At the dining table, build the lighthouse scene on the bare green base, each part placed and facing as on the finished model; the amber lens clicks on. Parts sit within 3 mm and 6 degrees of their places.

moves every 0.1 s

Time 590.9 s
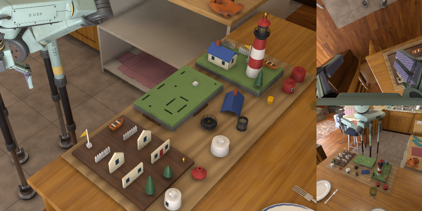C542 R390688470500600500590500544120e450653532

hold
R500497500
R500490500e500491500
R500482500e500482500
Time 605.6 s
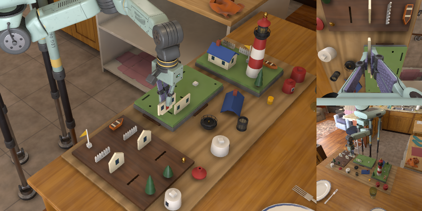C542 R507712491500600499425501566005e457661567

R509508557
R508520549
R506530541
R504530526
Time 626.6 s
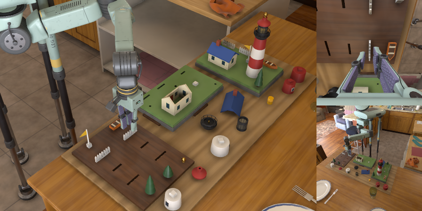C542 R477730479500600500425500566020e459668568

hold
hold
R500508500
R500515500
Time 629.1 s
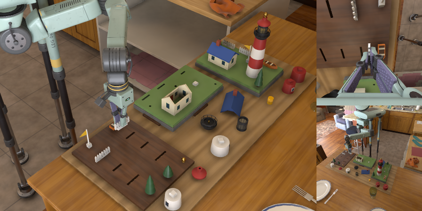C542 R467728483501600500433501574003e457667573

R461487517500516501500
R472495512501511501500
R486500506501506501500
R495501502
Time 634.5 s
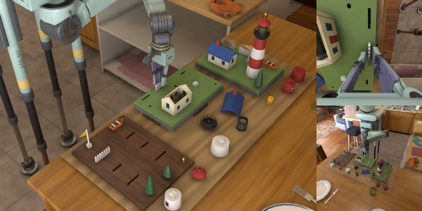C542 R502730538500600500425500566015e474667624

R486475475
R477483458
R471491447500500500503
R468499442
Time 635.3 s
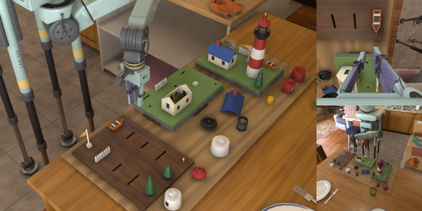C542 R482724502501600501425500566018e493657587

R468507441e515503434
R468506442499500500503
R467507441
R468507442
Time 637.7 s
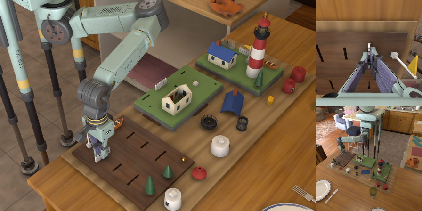C542 R456738455500600500425500566004e495663536

hold
hold
hold
hold
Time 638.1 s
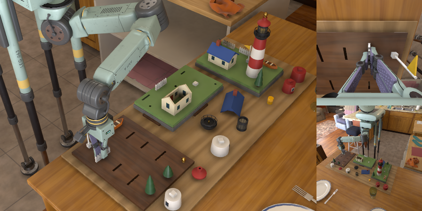C542 R456738455500600500425500566003e495663536

hold
R500492500
R501484502
R506477511
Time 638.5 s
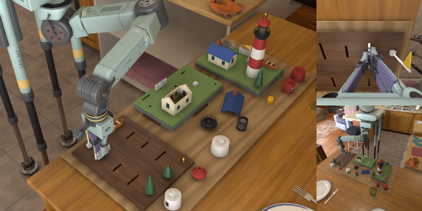C542 R456734456500600500425500566003e494662537

R512476523
R519481538
R524487549
R527494555
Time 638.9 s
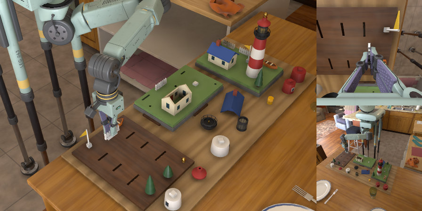C542 R464727472500600499425501566003e496657553

R528498557
R528501557
R528501558
R527502556
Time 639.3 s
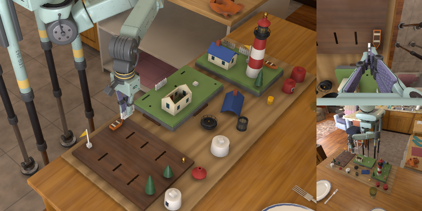C542 R476727496500600499425501566003e495659581

R528502557
R527503555
R525504552
R520506540
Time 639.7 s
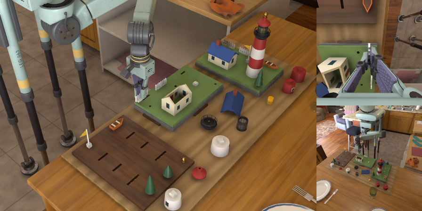C542 R486728517500600499425500566003e486663606

R513506526
R506505513
R502502505
hold
hold
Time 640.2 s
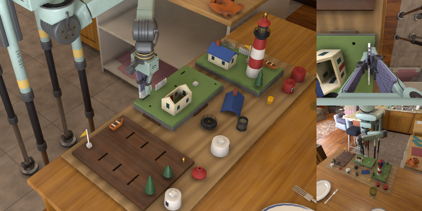C542 R488730522500600500425500566003e483665612

hold
R500502499
R500504499
R500505499
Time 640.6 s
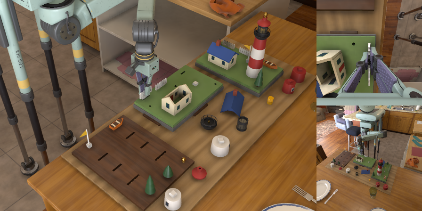C542 R488731522500600500425500566003e483665612

R500505500
R500505500
R500505500
R500505500
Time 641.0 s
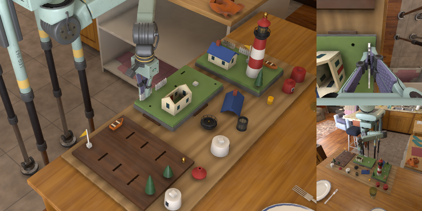C542 R488733522500600500425500566003e483666612

R500505500
hold
hold
hold
R500500500500500500510
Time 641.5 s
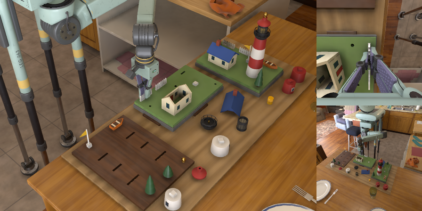C542 R488734522500600500425500566003e483666612

R500500500500500500509
hold
hold
hold
hold
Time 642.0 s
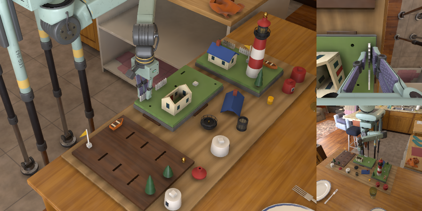C542 R488734522500600500425500566015e483666612

R500489500
R499479499500500500504
R494475491
R487479482500500500510
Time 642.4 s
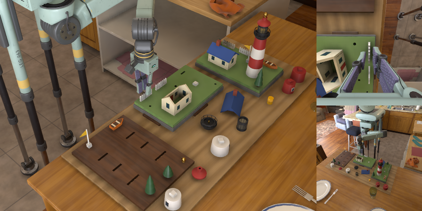C542 R487727521500600500425500566019e483663611

R478488469
R470498460500500500509
R467507456
R467513456500500500508
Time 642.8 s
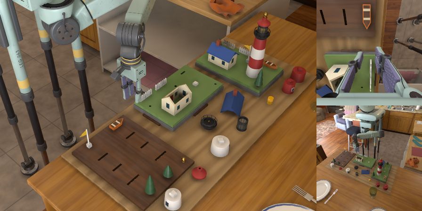C542 R477725506500600500425500566031e490658595

R470516459
R471516462499500501504
R478514471
R486512481
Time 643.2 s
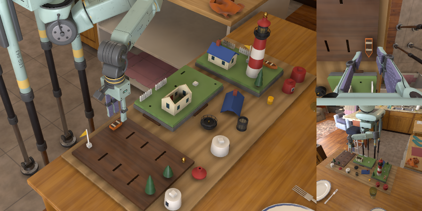C542 R465731491500600500425500566038e496658575

R494507491
hold
R500500500
hold
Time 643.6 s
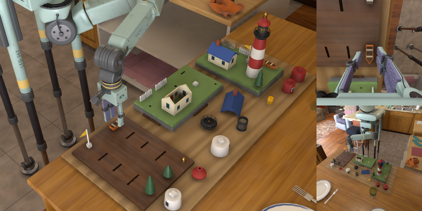C542 R464733489500600500425500566038e496659572

R500501500
R500506500
R500511501
R500514500
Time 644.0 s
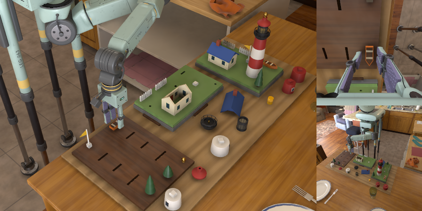C542 R464736489500600500425500566038e497660572

R500512500
R500508500
hold
hold
R500500500500500500478
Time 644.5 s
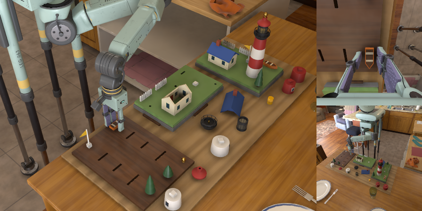C542 R464739489500600500425500566038e497661571

hold
hold
hold
hold
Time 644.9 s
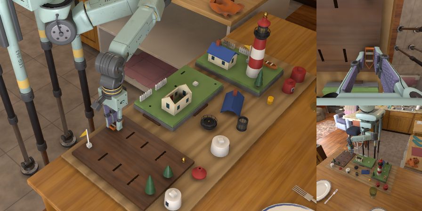C542 R464739489500600500425500566021e497661571

hold
R500499500
hold
hold
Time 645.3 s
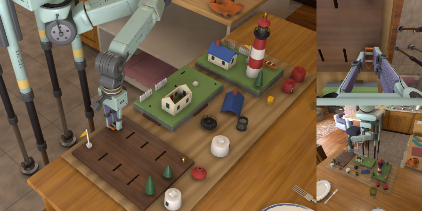C542 R464739489500600500425500566020e497661571

hold
R500492500
R501484501
R506475507
R513471515
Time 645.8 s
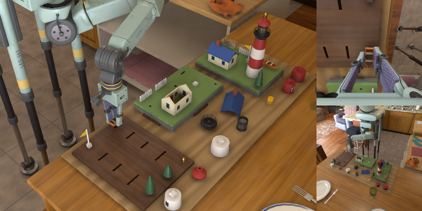C542 R464733490500600500425500566020e496659574

R523470526
R532472537
R537481543
R539488545
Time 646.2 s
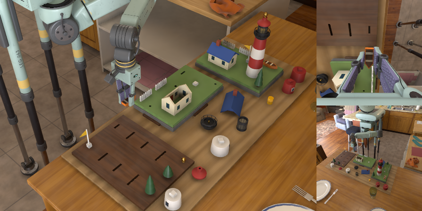C542 R476722503499600499425500566020e491657593

R540494546
R541497548
R541498548
R541498547
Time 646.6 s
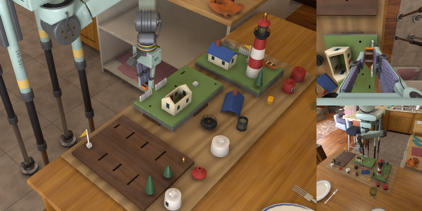C542 R490720520499600499425500566020e482662613

R541497547
R540498546501500499500
R540501547
R539506546
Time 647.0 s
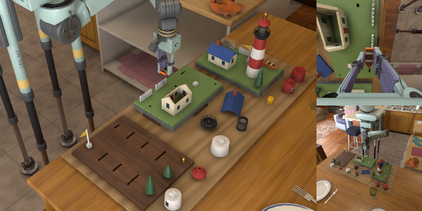C542 R509719542499600499425500566020e473667624

R537514542
R532522537
R522525525
R513523514
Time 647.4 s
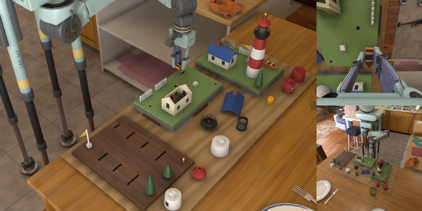C542 R522726557499600499425500566020e469673630

R505514505
hold
hold
hold
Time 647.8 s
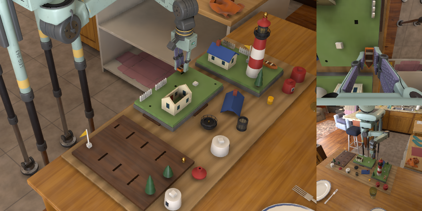C542 R523730558500600500425500566020e469675630

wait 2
R500501499
R500503499499498501500
R500504500
R500505500499499501500
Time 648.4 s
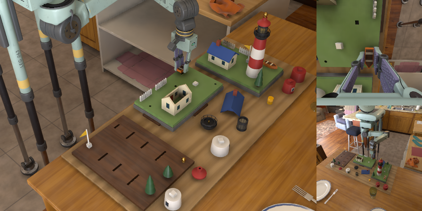C542 R523731558499600499424500565020e469675630

R500505500
R500505500
R500505500
R500506500
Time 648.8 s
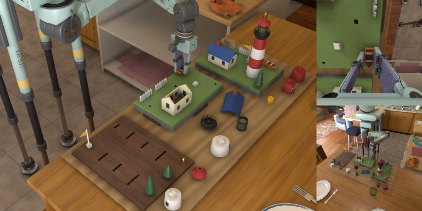C542 R523733558499600499424500565020e469677631

R500504499
hold
R499501500
hold
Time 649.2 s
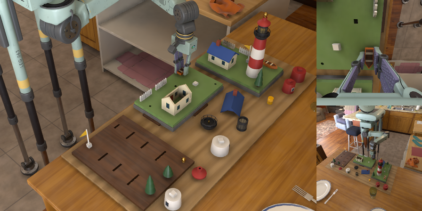C542 R523734558499600499424500565020e469677631

hold
R500500499500500500512
hold
R500500500
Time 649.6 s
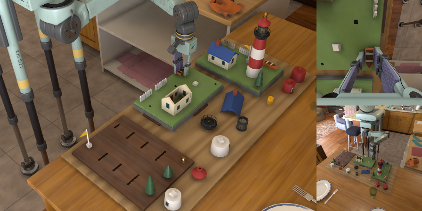C542 R523734558499600499424500565027e469677631

hold
hold
hold
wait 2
R500493500
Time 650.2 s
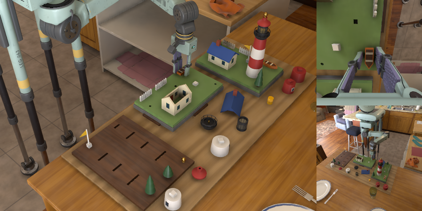C542 R523734558499600499424500565032e469677631

R499485498
R492477490
R482475478
R470477465
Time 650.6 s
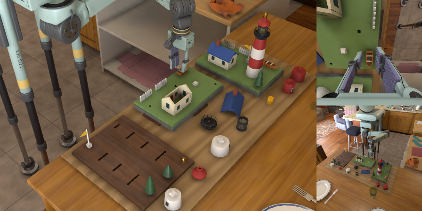C542 R520726554499600499424500565032e470673629

R462483456
R457490451
R456494449500501500500
R456496449
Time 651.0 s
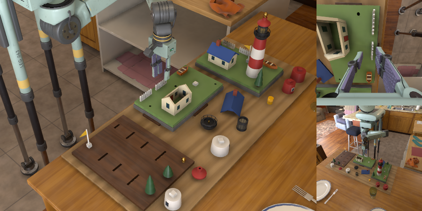C542 R503721535500600499424500565032e476667621

R456497449
R456497448
R455496448500500501497
R456496448
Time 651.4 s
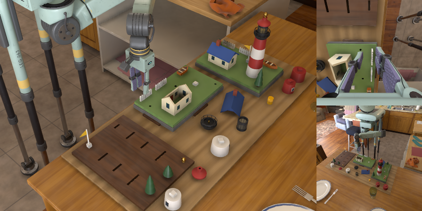C542 R483719511500600500424500565030e486660604

R457497449
R456497449e523501439
R456497448499501500500e520504434
R457497449e514504431
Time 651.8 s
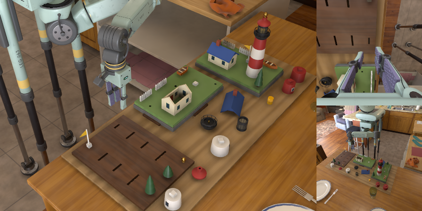C542 R465718491500600500425500566029e495658579

R456497448e509505427
R457497451e502504430
R460499453
R468502462
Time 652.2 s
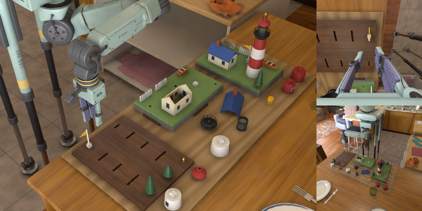C542 R448717471500600500425500566029e496658550

R478504475
R490503488
hold
R501500499500500500500
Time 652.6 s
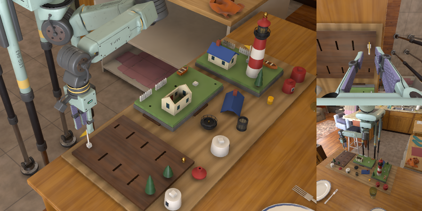C542 R444718466500600500425500566029e494657541

hold
hold
R500509500
R500517500
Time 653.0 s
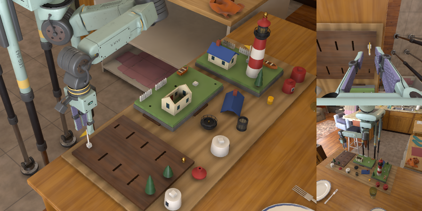C542 R444720466500600500425500566029e494658541

R499525500
R500528500
R500530501
R500529500
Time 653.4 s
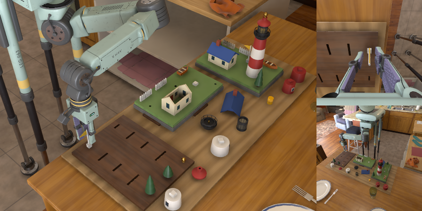C542 R444732466500600500425500566029e496662540

R500525500
R500521500
R500512500
hold
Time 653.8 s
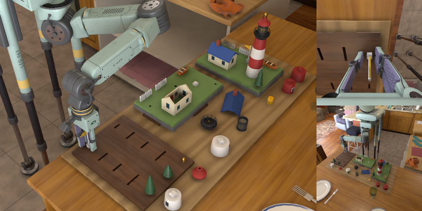C542 R444739466500600500425500566029e496666539

hold
R500500500500500500479
hold
hold
hold
